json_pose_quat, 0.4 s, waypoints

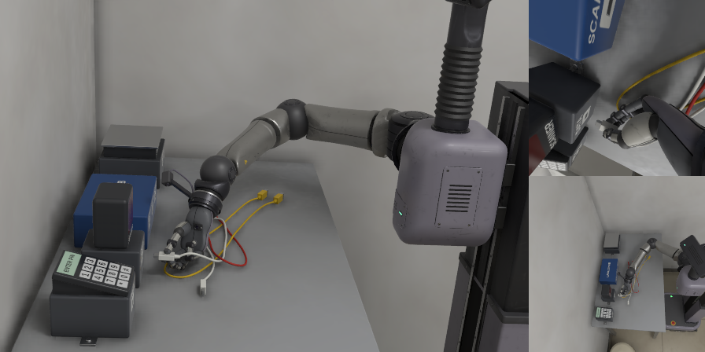R 551 65 42, 47 88 -4, -10 0 -99, 5, tips 12 29 105, 19 46 106, 5 48 105, -9 36 47. Base. Camera 495 1254 649, -8 -93 -35, -100 6 6
{"arm": {"position": [0.551, 0.065, 0.042], "rotation": [0.678, -0.692, 0.207, -0.137], "gripper": 0.005, "thumb": [0.012, 0.029, 0.105], "index": [0.019, 0.046, 0.106], "middle": [0.005, 0.048, 0.105], "ring": [-0.009, 0.036, 0.047]}, "base": [0.000, 0.000, 0.000]}

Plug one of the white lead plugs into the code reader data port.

{"arm": {"position": [0.564, 0.067, 0.040], "rotation": [0.665, -0.698, 0.226, -0.137], "gripper": 0.000, "thumb": [0.016, 0.044, 0.099], "index": [0.017, 0.036, 0.102], "middle": [0.005, 0.043, 0.102]}}
